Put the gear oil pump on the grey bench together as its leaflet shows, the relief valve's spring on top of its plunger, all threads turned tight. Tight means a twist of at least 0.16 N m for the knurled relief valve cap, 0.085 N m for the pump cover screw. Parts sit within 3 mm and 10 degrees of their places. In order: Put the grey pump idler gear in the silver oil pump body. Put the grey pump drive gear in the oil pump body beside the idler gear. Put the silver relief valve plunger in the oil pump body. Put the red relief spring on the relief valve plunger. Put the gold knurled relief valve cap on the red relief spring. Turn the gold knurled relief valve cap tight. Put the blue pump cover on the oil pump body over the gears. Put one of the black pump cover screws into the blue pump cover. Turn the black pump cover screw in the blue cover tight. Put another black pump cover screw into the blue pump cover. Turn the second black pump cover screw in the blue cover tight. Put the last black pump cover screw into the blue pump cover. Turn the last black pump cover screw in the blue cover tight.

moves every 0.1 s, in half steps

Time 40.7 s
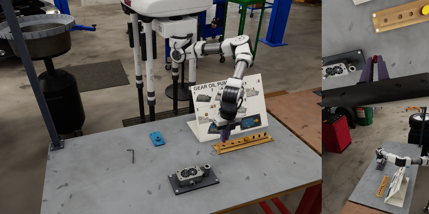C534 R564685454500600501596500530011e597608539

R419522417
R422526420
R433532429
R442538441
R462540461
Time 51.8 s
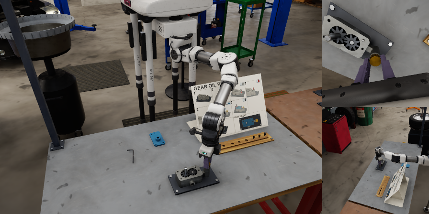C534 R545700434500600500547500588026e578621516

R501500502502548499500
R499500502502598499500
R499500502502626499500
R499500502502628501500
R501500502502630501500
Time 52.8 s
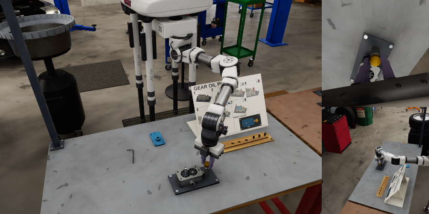C534 R545701434500600499570500429026e579626517

R501500502502628501500
R501500502502628501500
R501500502502630501500
R501500502502630501500
R500500500502630499500
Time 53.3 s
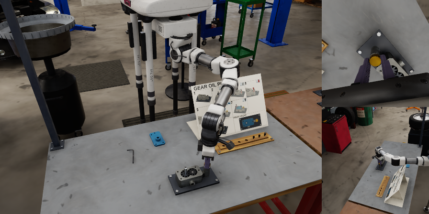C534 R545701434500600500468500405026e580628517

R500500500502630499500
R500500500502630499500
R500500500502630501500
R500500500501630502500
R500500500500622500500
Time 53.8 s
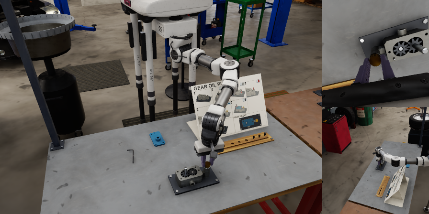C534 R545701435500600500401500487026e580630517

R498500501500580500500
hold
R498500501500506500500
hold
hold
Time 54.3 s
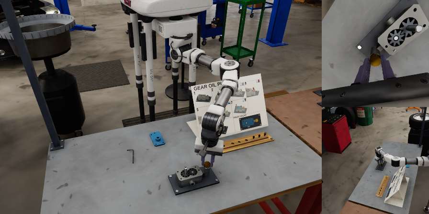C534 R545701435500600500403500523026e580630517

R498500501500500500510
R498500501500500500508
hold
hold
R502500499500472500500
R502500499500426500500
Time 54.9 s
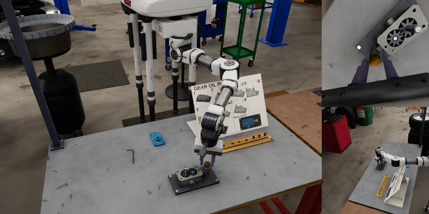C534 R545701435500600500402500518034e580630517

R500500500500388500500
R500500500499374498500
R500500500499372498500
R499500498498372499500
R500500500498372501500
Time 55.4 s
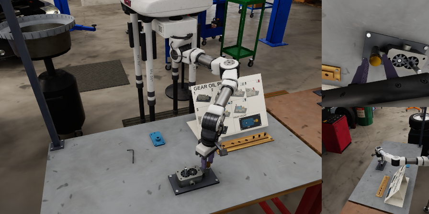C534 R545701434501600500434500425034e580629517

R500500500500372500500
R500500500500372500500
R500500500499372498500
R500500500499372498500
R500500500500372500500
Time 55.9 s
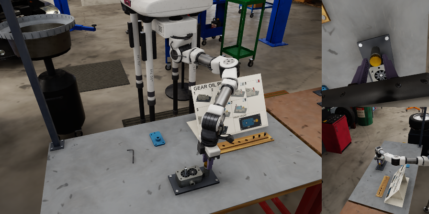C534 R545701434500600500537500407034e579627517

R500500500498372501500
R500500500498370499500
R500498500499370498500
R498500501500372500500
R500500500500372500500
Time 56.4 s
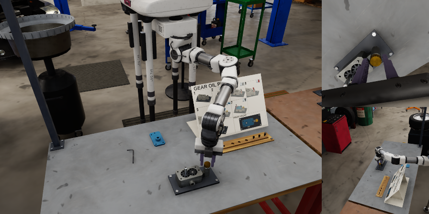C534 R545701434500600500600500492034e579625516

R500500500499372498500
R500498500499372498500
R501500502499372498500
R500500500500372500500e494478500
R500500500500372500500
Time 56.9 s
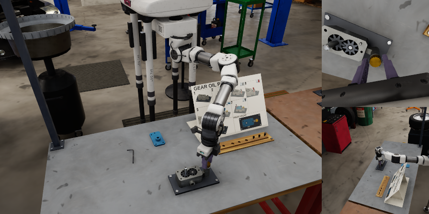C534 R545701435500600500552500585034e578622516

R502500499499372498500
R500502500499372498500
R500500500499372498500
R500500500499370498500
R500498500500398500500
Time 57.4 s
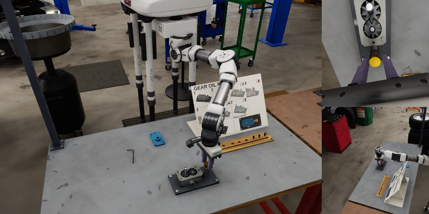C534 R545701435500600500447500585034e576617516

R500498500500444500500
hold
hold
hold
R500500500500502500466
hold
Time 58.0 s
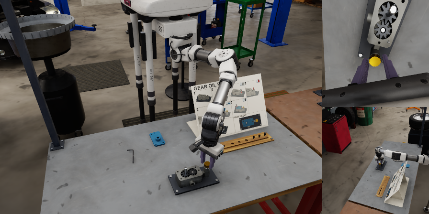C534 R545701435500600500428500569034e575616515

R500500500500500500500
hold
hold
hold
R498500501500526500500
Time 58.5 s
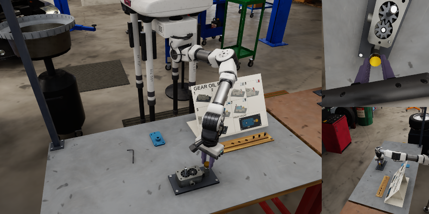C534 R545701434500600500428500569026e575616515

R498502501500574500500
R498502501501612502500
R498502501501626502500
R498502501501628502500
R498502501502630501500
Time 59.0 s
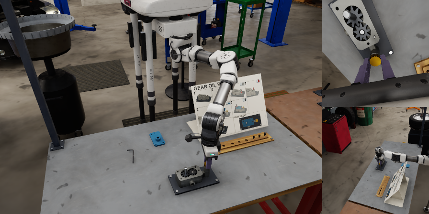C534 R545701434500600499505501600026e577619516

R498502501502630501500
R498500501502630501500
R498500501501630502500
R498500501501628502500
R498500501502628501500
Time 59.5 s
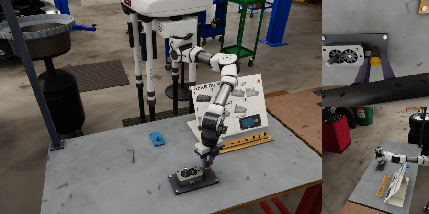C534 R545701434501600499592500540026e579623516

R498500501502628501500
R498500501502628501500
R498500501501628502500
R498500501501628502500
R498500501501628502500
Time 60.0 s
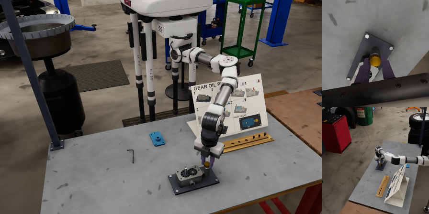C534 R545701434501600499577499436026e579626517

R498500501502628501500
R498500501502628501500
R498500501502628501500
R498500501502628501500
R498500501502630501500
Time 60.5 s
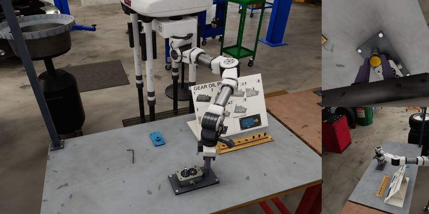C534 R545701434501600499478499402026e580628517

R498500501502630501500
R498500501502628501500
R498500501502628501500
R498500501502628501500
R498500501502628501500
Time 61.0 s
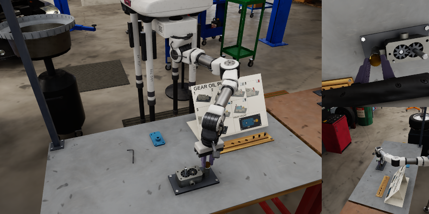C534 R545701434500600500403500476026e580630517

R498500501500602500500
R498500501500556500500
hold
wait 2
R498500501500500500510
R498500501500500500509
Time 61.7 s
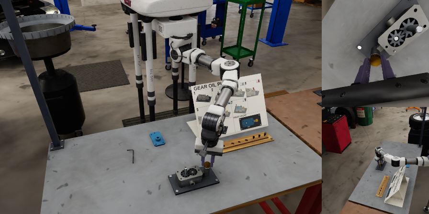C534 R545701434500600500403500523026e580630517

hold
hold
hold
R502500499500498500500
R502500499500472500500
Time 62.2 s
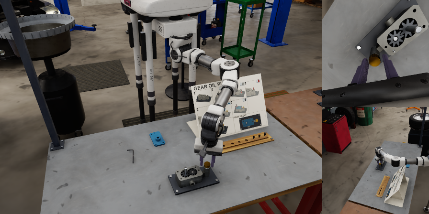C534 R545701434500600500402500521035e580630517

R500500500500426500500
R500500500500388500500
R500500500500374500500
R500500500499372498500
R500500500499372498500
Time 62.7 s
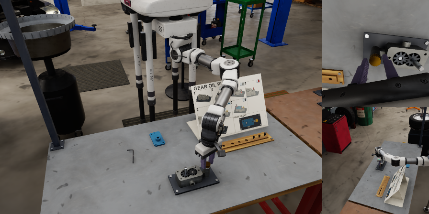C534 R545701434500600500427500432035e580629517

R500500500499372498500
R500500500500370500500
R500500500500370500500
R500500500498372501500
R500500500498372499500
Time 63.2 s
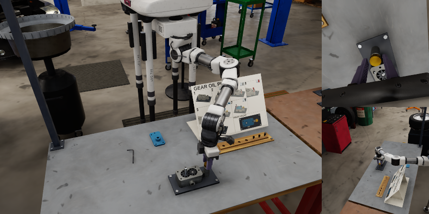C534 R545701434500600500518500402035e580628517

R500500500499372498500
R500500500500372500500
R500500500500372500500
R501500502499372498500
R500500500499372498500
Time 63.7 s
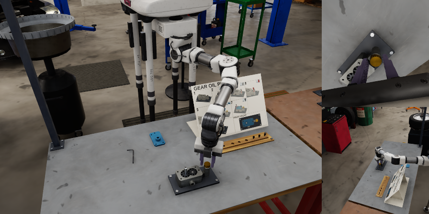C534 R545701435500600500598500482035e579626516

R500500500499372498500
R500498500498372501500
R500500500500372500500
R502500499499372498500
R499500498499372498500
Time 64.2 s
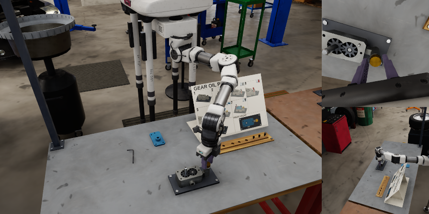C534 R545701434500600500561500580035e578623516

R500500500499372498500
R501500502500372500500
R500500500500372500500
R500500500499372498500
R500500500499370498500
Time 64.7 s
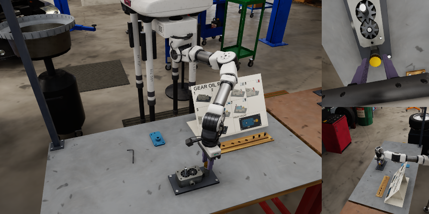C534 R545701434500600500456500590035e577619516

R500500500499398498500
R500500500500444500500
hold
hold
hold
R500500500500502500466
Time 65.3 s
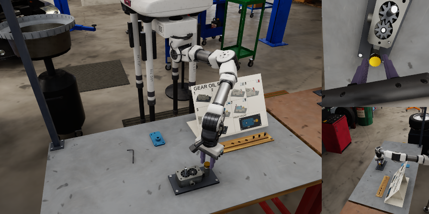C534 R545701434500600500427500569035e576618516

hold
R500500500500500500500
hold
hold
hold
R498500501500508500500
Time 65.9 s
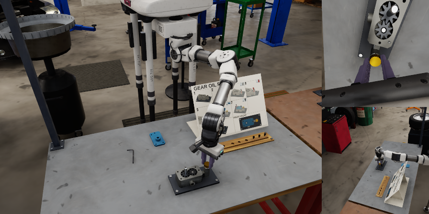C534 R545701434500600500428500569026e576618516

R498500501500550500500
R498500501501594502500
R498500501501622502500
R498500501501628502500
R498500501501630502500
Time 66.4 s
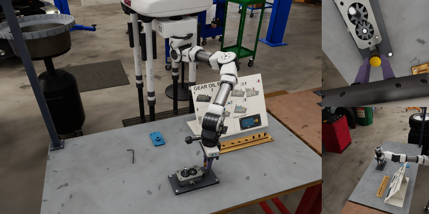C534 R545701434500600500494500600026e577620516

R498500501501630502500
R498500501502628501500
R498500501502628501500
R498500501502628501500
R498500501501628502500
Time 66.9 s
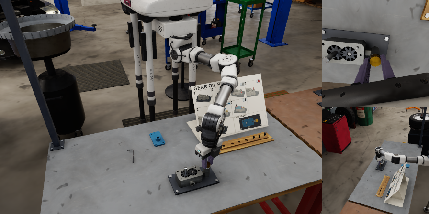C534 R545701434500600500587500550026e578624516

R498500501501628502500
R498500501501630502500
R498500501501630502500
R498500501501628502500
R498500501502628501500
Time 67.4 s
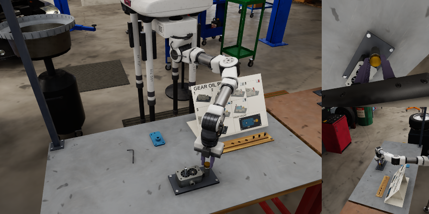C534 R545701434501600499584499445026e579626517

R498500501502628501500
R498500501502628501500
R498500501502628501500
R498500501502630501500
R498500501502630501500
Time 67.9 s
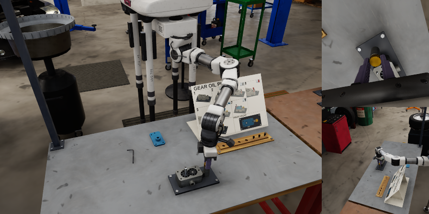C534 R545701434501600499489499401026e580628517

R498500501502628501500
R498500501502628501500
R498500501502628501500
R498500501502628501500
R498500501502628501500
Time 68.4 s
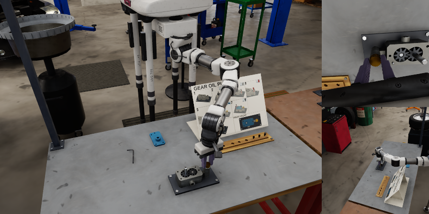C534 R545701434500600500406500465026e580630517

R498500501500622500500
R498500501500580500500
R498500501500534500500
hold
hold
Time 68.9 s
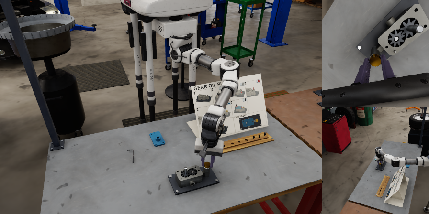C534 R545701434500600500403500523026e580631517

R498500501500500500510
R498500501500500500508
hold
hold
R500500500500490500500
R502500499500454500500
